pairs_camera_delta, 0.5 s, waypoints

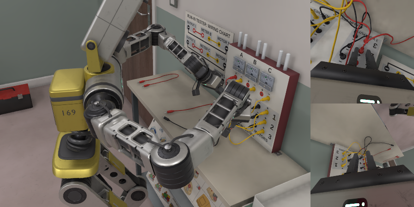R 240 67 1023, 10 44 89, -99 -7 15, 23. L 298 -39 1336, 69 56 45, -39 -23 89, 23. Base. Camera 798, -1 -85 -52

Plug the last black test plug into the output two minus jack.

R: position x=-81 y=-34 z=+109 rotation rx=+4.4 ry=-16.7 rz=-10.0 | L: position x=-86 y=-45 z=+16 rotation rx=+2.4 ry=+4.8 rz=+7.7 | base forward=+0 left=+0 turn_left=+0.0
